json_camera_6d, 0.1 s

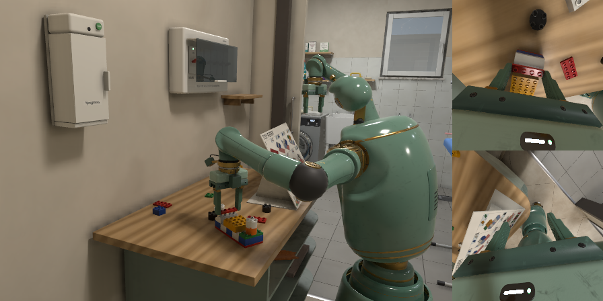R 412 -191 1659, -2 98 20, 89 -7 44, 77. L 6 178 1080, -2 98 20, 84 -9 53, 63. Base. Camera 1276, 2 -98 -20
{"right": {"position": [0.412, -0.191, 1.659], "rotation": [-0.448, -0.184, 0.875, 0.894, -0.073, 0.443], "gripper": 0.077}, "left": {"position": [0.006, 0.178, 1.080], "rotation": [-0.540, -0.178, 0.823, 0.841, -0.088, 0.533], "gripper": 0.063}, "base": [0.000, 0.000, 0.000]}

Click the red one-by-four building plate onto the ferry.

{"right": {"position": [0.412, -0.191, 1.659], "rotation": [-0.448, -0.184, 0.875, 0.894, -0.073, 0.443], "gripper": 0.077}, "left": {"position": [0.005, 0.182, 1.081], "rotation": [-0.540, -0.178, 0.823, 0.841, -0.086, 0.534], "gripper": 0.053}, "base": [0.000, 0.000, 0.000]}
